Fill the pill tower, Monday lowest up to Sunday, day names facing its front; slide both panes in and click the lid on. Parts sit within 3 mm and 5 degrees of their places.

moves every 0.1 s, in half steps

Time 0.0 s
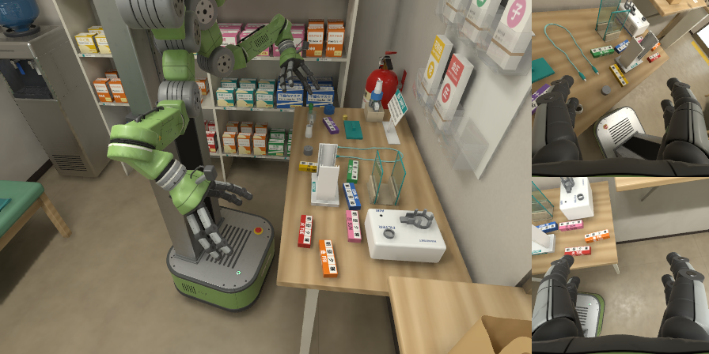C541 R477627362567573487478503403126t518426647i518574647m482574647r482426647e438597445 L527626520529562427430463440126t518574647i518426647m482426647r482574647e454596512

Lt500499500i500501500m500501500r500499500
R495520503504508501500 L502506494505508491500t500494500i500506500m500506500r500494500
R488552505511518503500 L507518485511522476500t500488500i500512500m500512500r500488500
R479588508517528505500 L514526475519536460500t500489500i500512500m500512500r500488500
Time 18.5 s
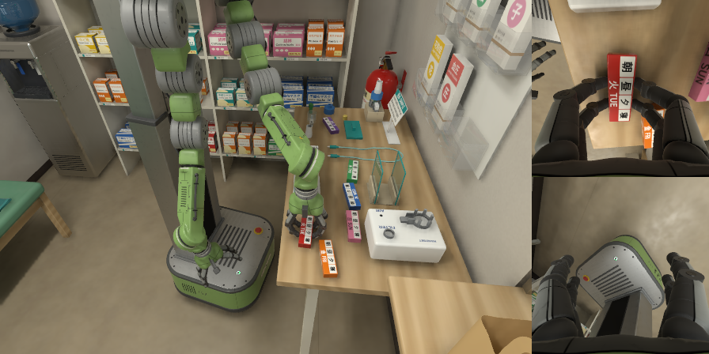C541 R450746412524596516420529448126t518426647i518574647m482574647r482426647e439625449 L523680400506600499598494482030t518524646i518477646m482477646r482523646e493601472

L499466502
L499432502
L499396502
L500376508
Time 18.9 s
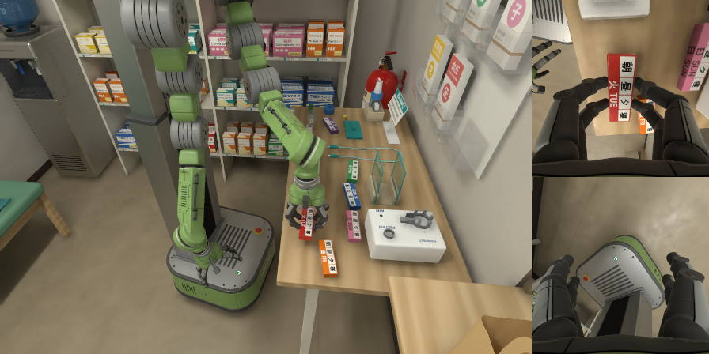C541 R450746412524596516420529448126t518426647i518574647m482574647r482426647e439625449 L523669400506600499598494482030t518524646i518477646m482477646r482523646e492601474

L501366519
L504372537501498502500
L507386561501496502500
L510402585502496501500
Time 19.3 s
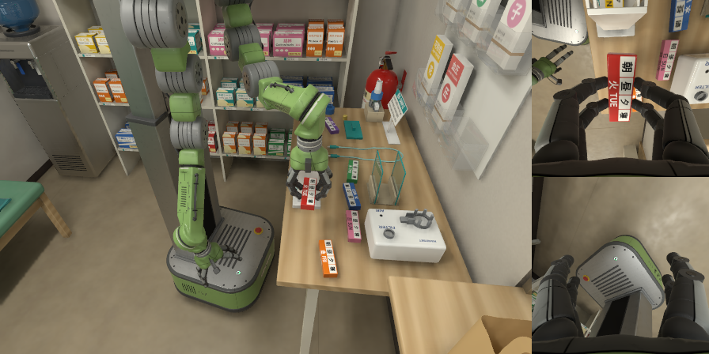C541 R450746412524596516420529448126t518426647i518574647m482574647r482426647e439625449 L524643407505600498599494484030t518524646i518477646m482477646r482523646e492598478

L511432608502496501500
Re500502500 L515458624502494501500e485486590
Re500504500 L513486629502494501500e477482602
Re500504500 L513504623502494501500e475488597
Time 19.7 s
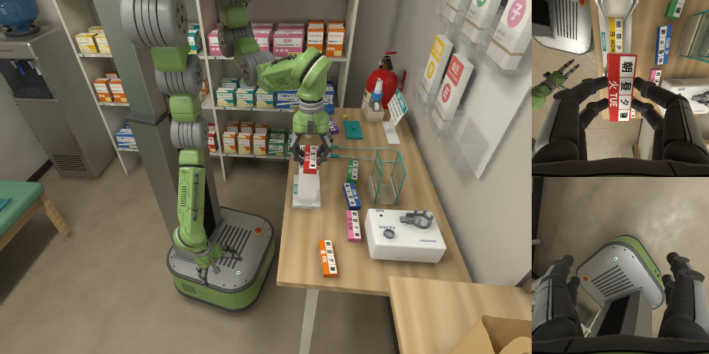C541 R450746412524596516420529448126t518426647i518574647m482574647r482426647e439625449 L527634430506600498599494487030t518524646i518477646m482477646r482523646e489596496

L508526590
L505534554504496501500
L501526523
L502512509
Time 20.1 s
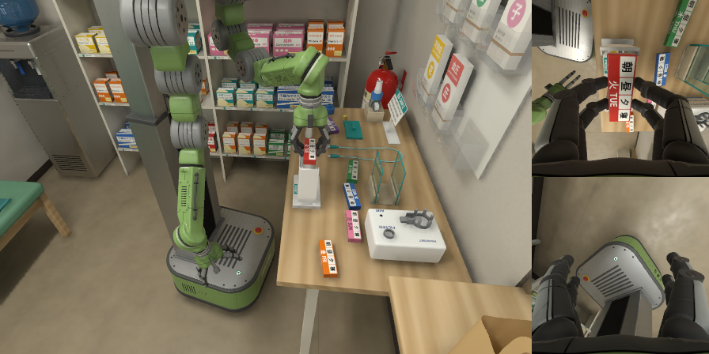C541 R450746412524596516420529448126t518426647i518574647m482574647r482426647e439625449 L528639443505600499599494490030t518524646i518477646m482477646r482523646e485599506

hold
L499498502
hold
hold
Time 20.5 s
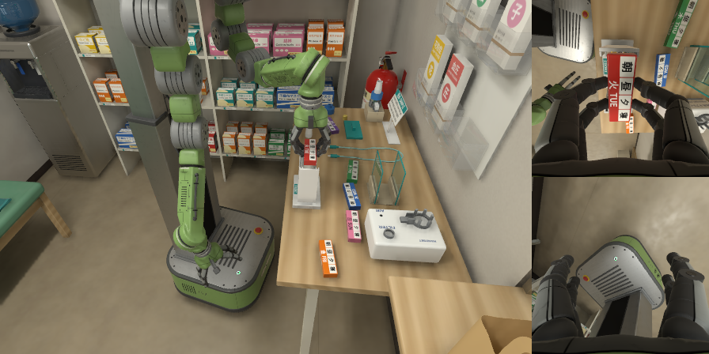C541 R450746412524596516420529448126t518426647i518574647m482574647r482426647e439625449 L528639443505600500599495490030t518524646i518477646m482477646r482523646e485599506

hold
L498498501
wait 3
L498506501
L498512499500498500500
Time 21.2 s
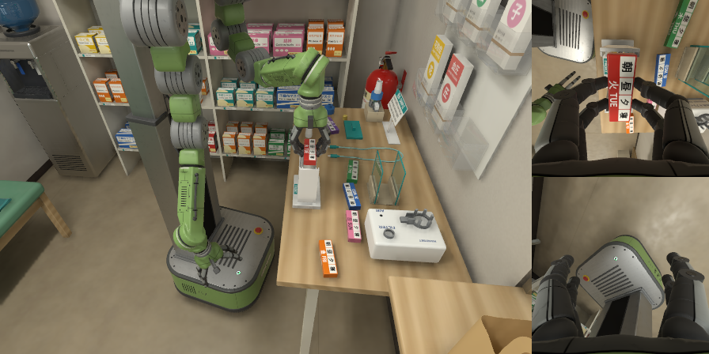C541 R450746412524596516420529448126t518426647i518574647m482574647r482426647e439625449 L528640443505600500599495490030t518524646i518477646m482477646r482523646e485599506

L500520500
L499526502
L498542501
L498558501
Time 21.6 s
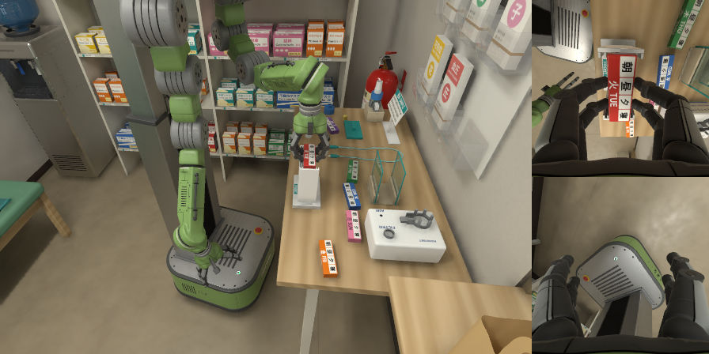C541 R450746412524596516420529448126t518426647i518574647m482574647r482426647e439625449 L528646443505600500599495491030t518524646i518477646m482477646r482523646e485602507

L499574502
L499580502
L499582502
L498578501
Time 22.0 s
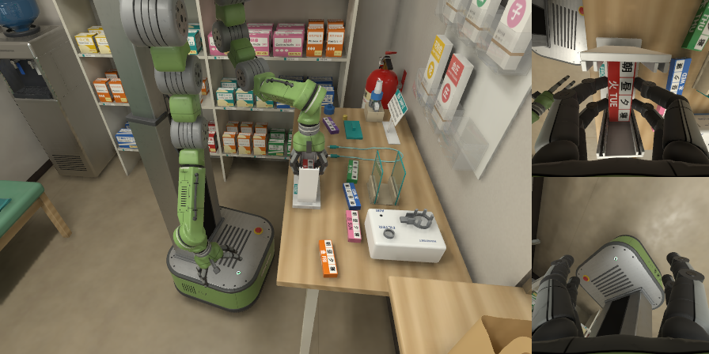C541 R450746412524596516420529448126t518426647i518574647m482574647r482426647e439625449 L528662443505600500599495491030t518524646i518477646m482477646r482523646e484608508

L498562501
L498540501t500490497i500516495m500516495r500483495
L499520502t500497499i500506499m500506499r500494499
L499508502t500501500i500499500m500499500r500501500
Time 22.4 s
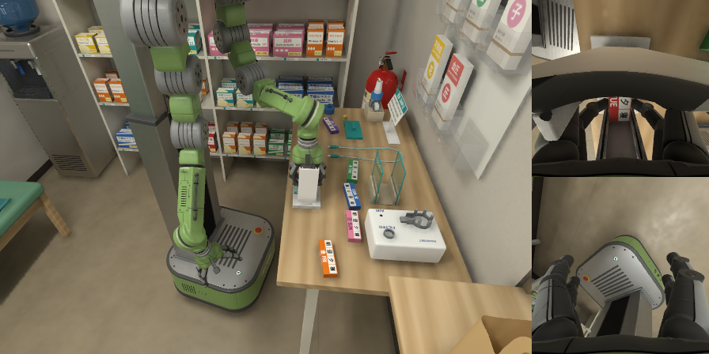C541 R450746412524596516420529448126t518426647i518574647m482574647r482426647e439625449 L528671443505600500599495491031t518524646i518477646m482477646r482524646e484611509

Lt500501500i500499500m500499500r500501500
Lt500502500i500498500m500498500r500502500
Lt500502500i500498500m500498500r500502500
hold
L499494502i500498500
L499464502t500501500i500498500m500498500r500502500
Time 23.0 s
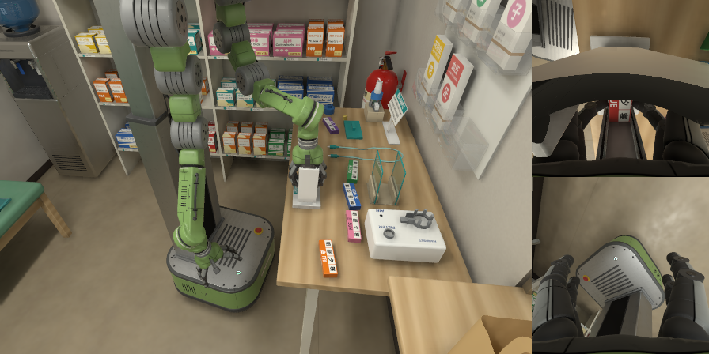C541 R450746412524596516420529448126t518426647i518574647m482574647r482426647e439625449 L528671443505600500599495491038t518527646i518474646m482473646r482527646e484611509

L499430502i500498500
L498396501
L500376500t500502500i500497500m500497500r500502500
L504370499r500502500
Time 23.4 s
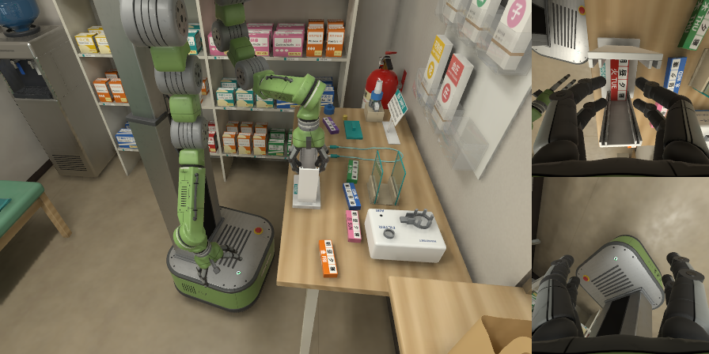C541 R450746412524596516420529448126t518426647i518574647m482574647r482426647e439625449 L528653443506600499599494491041t518528646i518472646m482472646r482529646e484605508

L517382499500498500500
L549414498497496495500
L585448495493492489500
L611490492490490484500
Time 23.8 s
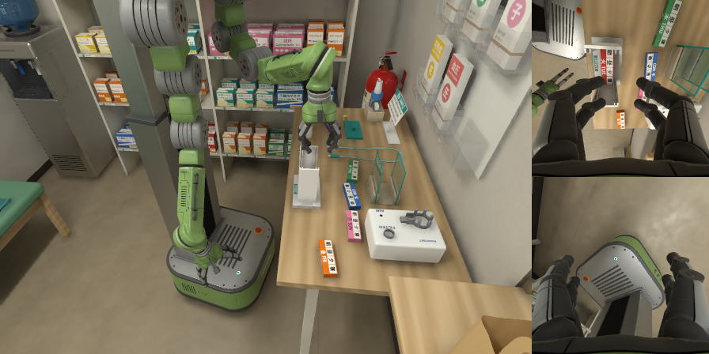C541 R450746412524596516420529448126t518426647i518574647m482574647r482426647e439625449 L534635443508600498599492493044t518530646i518470646m482470646r482530646e489597504

L620522490493490483500
L609562491500490492500e554524468
Re499498498 L590590492510492501500e558518461
L560614495510494503500
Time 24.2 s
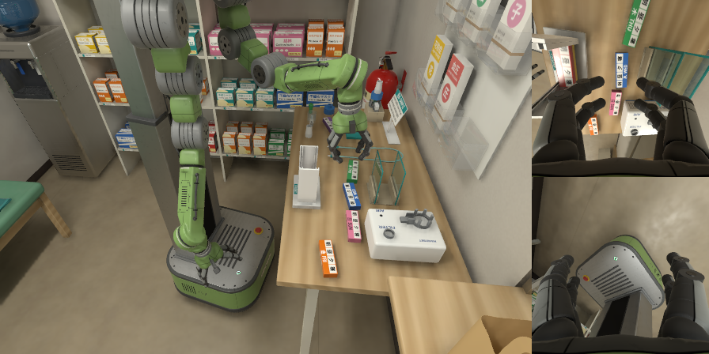C541 R450746412524596516420529448126t518426647i518574647m482574647r482426647e439626450 L559645441513599499599487500044t518530646i518470646m482470646r482530646e500600497

L533616495
L510604501
L501574502
L498540501
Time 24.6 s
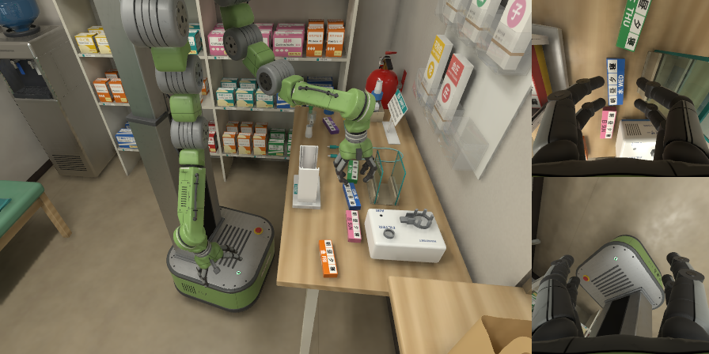C541 R450746412524596516420529448126t518426647i518574647m482574647r482426647e439625449 L564665440513599501599487501044t518530646i518470646m482470646r482530646e503605495

hold
hold
hold
L499526502t500499500i500502500m500502500r500498500
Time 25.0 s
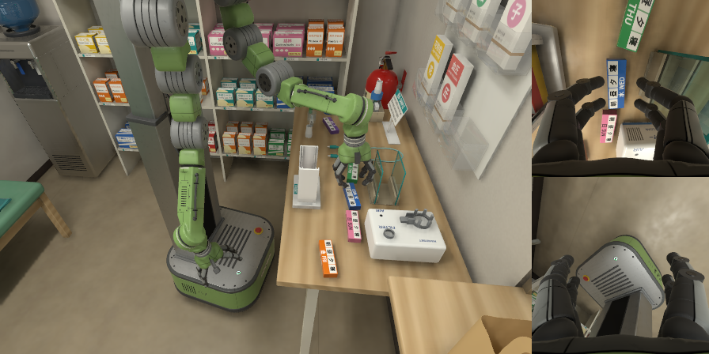C541 R450746412524596516420529448126t518426647i518574647m482574647r482426647e439625449 L564667440514599500599486501044t518530646i518470646m482470646r482530646e502606496

L498552501t500494499i500509498m500509498r500491498
L497562503t500499500i500502500m500502500r500497500
L498552501t500494499i500508498m500508498r500491498
L499534502t500498501i500501501m500501501r500499501
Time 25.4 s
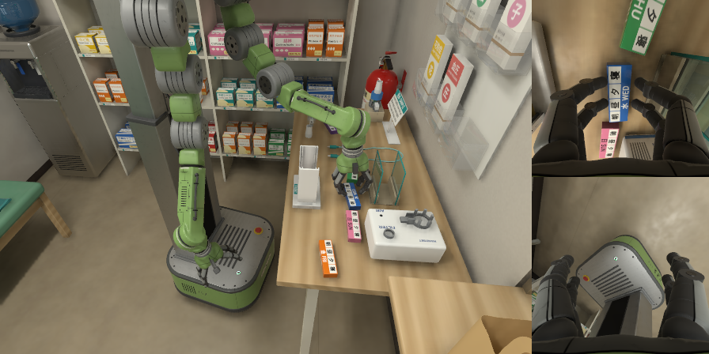C541 R450746412524596516420529448126t518426647i518574647m482574647r482426647e439625449 L564678440513599501599487501036t518527646i518474645m482474645r482525646e503608495

L499514502t500497501i500503501m500503501r500497501
Lt500499500i500502500m500502500r500497500
L498502501t500493498i500512497m500512497r500487496
Lt500486495i500520493m500520493r500478492
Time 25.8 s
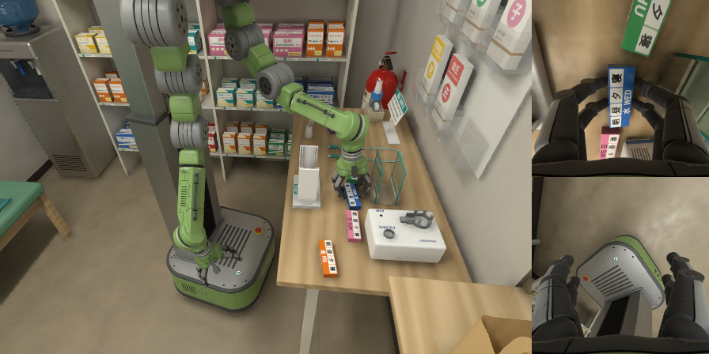C541 R450746412524596516420529448126t518426647i518574647m482574647r482426647e439625449 L564680440514599500599486501034t518525647i518475646m482475646r482525647e503608495

Lt500485495i500521493m500521493r500477492
L499494502t500486495i500520493r500478492
L499466502
L499432502
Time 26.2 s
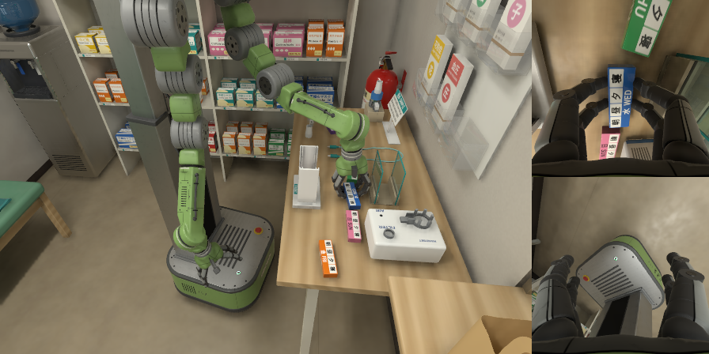C541 R450746412524596516420529448126t518426647i518574647m482574647r482426647e439625449 L564678440514599500599486501031t518524646i518477646m482476646r482523646e503608496

L498398501498498499500
L493380502498490501500
L487372500497470503500
L479378502494448505500
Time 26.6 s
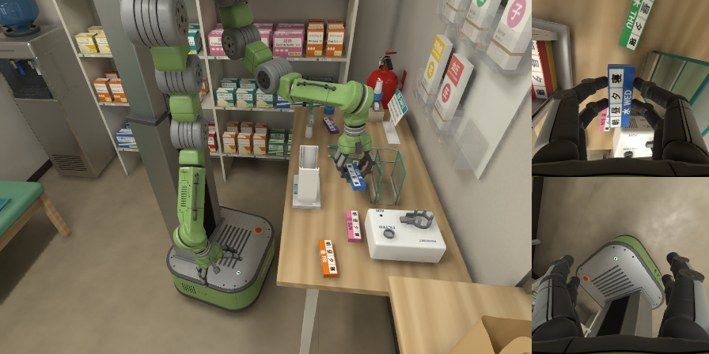C541 R450746412524596516420529448126t518426647i518574647m482574647r482426647e439625449 L563659440514599499599486506031t518524646i518477646m482476646r482523646e502603496

L470400501494430506500
L466426502493420508500
L464448502493416510500
L464460502495414511500
